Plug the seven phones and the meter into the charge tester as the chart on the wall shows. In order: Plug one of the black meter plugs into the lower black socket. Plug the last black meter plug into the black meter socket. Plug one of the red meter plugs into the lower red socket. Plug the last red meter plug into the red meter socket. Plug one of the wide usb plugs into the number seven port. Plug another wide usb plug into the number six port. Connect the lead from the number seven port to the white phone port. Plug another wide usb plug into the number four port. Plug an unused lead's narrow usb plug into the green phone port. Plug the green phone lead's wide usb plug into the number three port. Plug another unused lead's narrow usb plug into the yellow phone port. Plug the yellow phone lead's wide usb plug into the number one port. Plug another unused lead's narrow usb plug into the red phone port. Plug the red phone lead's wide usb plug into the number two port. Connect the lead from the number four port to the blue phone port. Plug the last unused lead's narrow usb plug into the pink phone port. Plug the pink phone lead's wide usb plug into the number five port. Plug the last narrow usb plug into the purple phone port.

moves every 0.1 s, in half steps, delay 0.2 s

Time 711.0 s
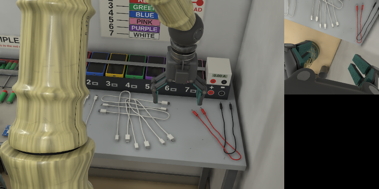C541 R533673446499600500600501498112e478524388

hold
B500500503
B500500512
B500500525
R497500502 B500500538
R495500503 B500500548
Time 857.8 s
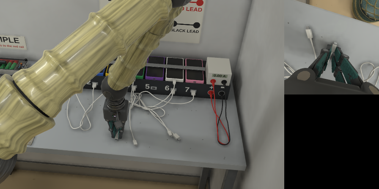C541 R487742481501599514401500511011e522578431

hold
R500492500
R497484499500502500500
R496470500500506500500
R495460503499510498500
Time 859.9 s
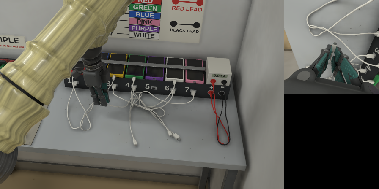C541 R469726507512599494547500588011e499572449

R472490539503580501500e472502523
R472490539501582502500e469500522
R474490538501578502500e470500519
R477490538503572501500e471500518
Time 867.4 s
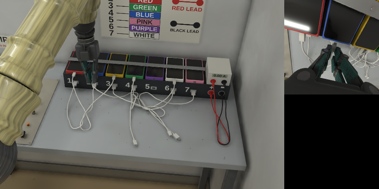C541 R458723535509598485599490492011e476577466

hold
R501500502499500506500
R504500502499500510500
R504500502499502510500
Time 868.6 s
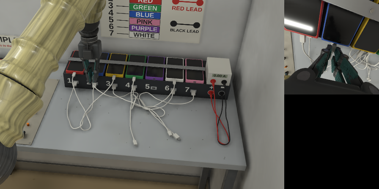C541 R459723536503599484600496492011e481580465

R500500500e510500496
R501500497e508498495
R501500497
R500498500502500499500
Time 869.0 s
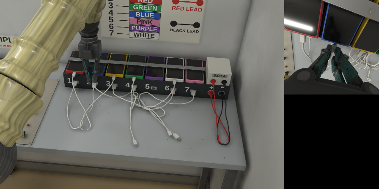C541 R459723536503599484600496491011e482580465

R499498503
R500498507
hold
hold
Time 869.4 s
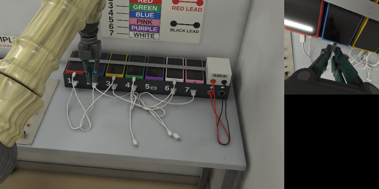C541 R459723536503599484600495491011e481580465

R499498506503498501500
R500498507
R501498509
R500498512
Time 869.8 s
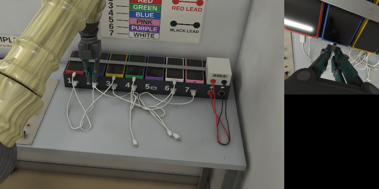C541 R459723537503599484600496492011e481580465

R501498513
R501498513
R501498513
hold
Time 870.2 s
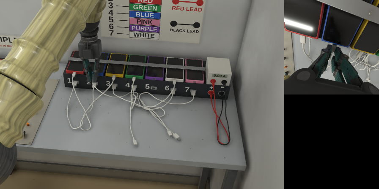C541 R459723537503599484600496492011e481581465

hold
hold
R499498503
R499498498
hold
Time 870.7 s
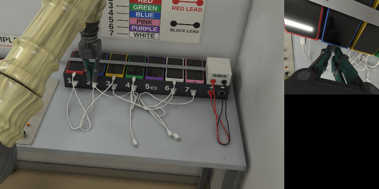C541 R459723538503599484600496492011e481581465

R499498498
hold
hold
R500498500500500500512
hold
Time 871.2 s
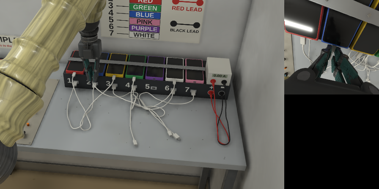C541 R459723538503599485600496492011e481580465

R500492500
R502484496500502500500
R512472485500512500500
R526466474498524501500
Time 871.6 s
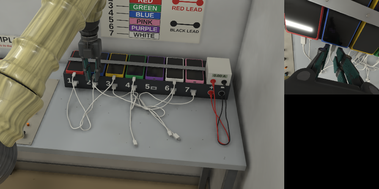C541 R459721538503599485600496492023e481579464

R550470459497542502500
R569482447495560503503e552476455
R582494439496572505500e562480449
R588504433496576505500e563484446
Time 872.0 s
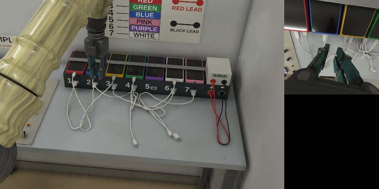C541 R469715530497599483592496462025e488572457

R591510434496578505500e565488445
R591512434496578505500e565492442
R589514435497578507500
R591516434499578506500
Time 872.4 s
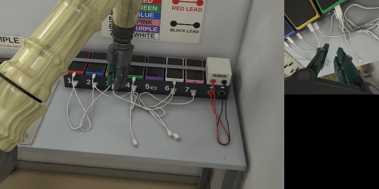C541 R488717515484598486556498417026e502570445

R591518434499578506500
R587520436502576506503
R587522436503576505500e560502429
R589526435503576505500e555504430
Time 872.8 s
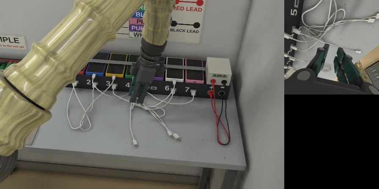C541 R508721501474597499501499400026e515569431

R589528435503576505500e552508432
R587530438502574503500e548512437
R580536443502570503500
R571540451504564502500
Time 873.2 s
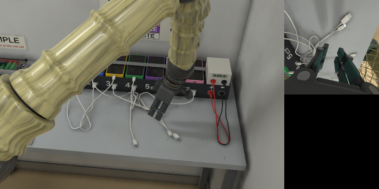C541 R528728487474595516446499416029e527571415

R553542464503548501500
R533540477502530499500
R515530490502514499500
R502520496
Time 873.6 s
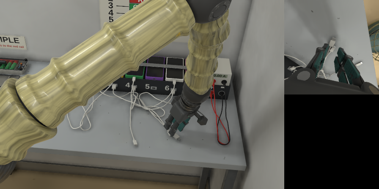C541 R540737479480594526419499441029e534576408

R498518501
R498520501500500500491
R502516503
R508508505500498500491
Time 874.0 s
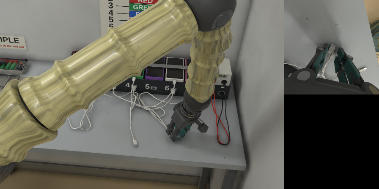C541 R540741479481594527418500443027e536580409

R515506512500494500500
R526504519502492499503
R531500523502492499500
R522492519499494498510
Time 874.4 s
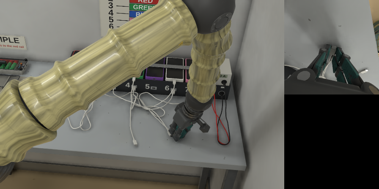C541 R544742481480595526420499440018e536582410

R497480514494504494500
R473468510489514490503
R453468511483524487500e415440582
R442478513479532485500e395446604
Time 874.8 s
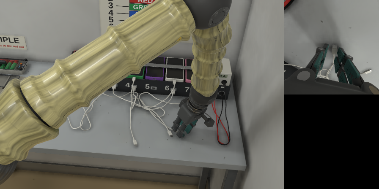C541 R544738484483596522418499442031e530577417

R447490510479530485500e393462605
R462498507482524490500
R478502502488514496500
hold
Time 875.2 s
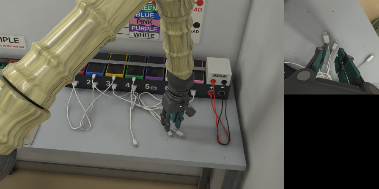C541 R534736486496599510408500461031e510569437

hold
hold
R503508501508502502493
R503516501515502505487
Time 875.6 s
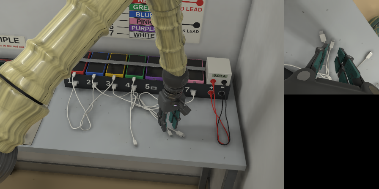C541 R533736486496600508407500462031e506569440

R505524497518502505500
R505530497518502505500
R502524499
R498514501504500502500
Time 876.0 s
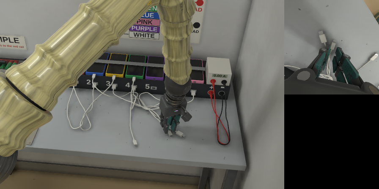C541 R534741486493598519407501464018e519574430

R497504502
hold
R500506500500502500482
hold
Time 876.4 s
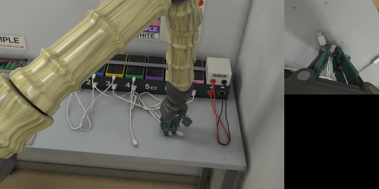C541 R534742486492598521407500464018e521575429

R501504502502500499500
hold
hold
hold
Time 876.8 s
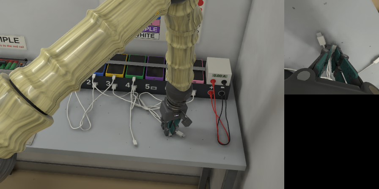C541 R534742486493598521406500465011e521575429

R500494500
R498482501502496499500
R504470507500482500500
R511464517500464500500
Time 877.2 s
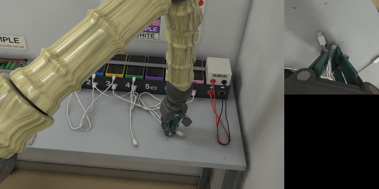C541 R534741486493597521407501463011e521574428

R518466529500444500500
R523472537498426501500
R528474541497416499500e534532476
R529474543500414500500e535540480
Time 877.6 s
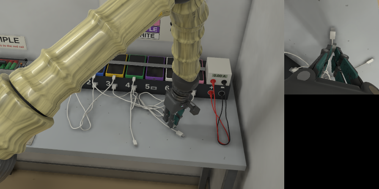C541 R537734491485597516428501430011e524574424

R529476543500414500500e530542491
R528476544500412500500e523544502
R528476544500412500500e515542509
R528476544500412500500e509542518
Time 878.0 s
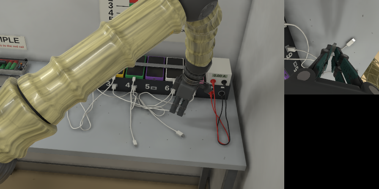C541 R544728501478598504487501401011e531583421

R529476543499412498500e502540525
R529476543501412497500
R528480544500414500500
R529484546500412500500
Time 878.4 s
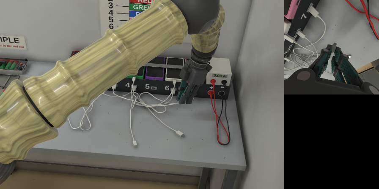C541 R551723510481598490551501414011e532592426

R530492545499412498500
R529498543501416497500e487538539
R524502542502426499500e488536534
R521504537500442500500e488532529
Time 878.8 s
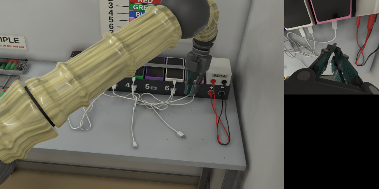C541 R558721520491598480592501462011e529600435

R513504528499464498500e489524524
R505506518501482497500
R500502507
R498498501
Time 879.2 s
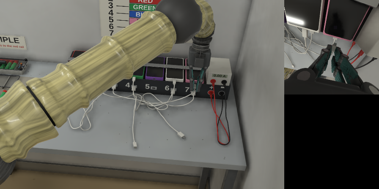C541 R561723526497598478600501491011e527606440

hold
hold
hold
R500498504500498500500
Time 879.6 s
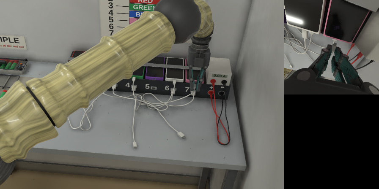C541 R561723526498598479600501492011e526606440

R503498508
R502498511501498502500
R501500509
R501498509
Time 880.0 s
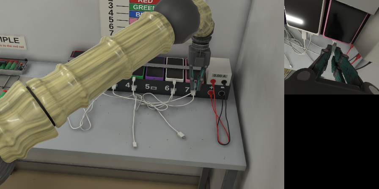C541 R561722527497598479600501493011e526607441

R499498510
hold
hold
hold
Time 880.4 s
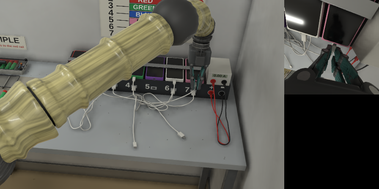C541 R562723529497598479600502493011e525609442

R500498507502500499500
R500498512501500497500
R501498516
R500498519503500498500
R502498518
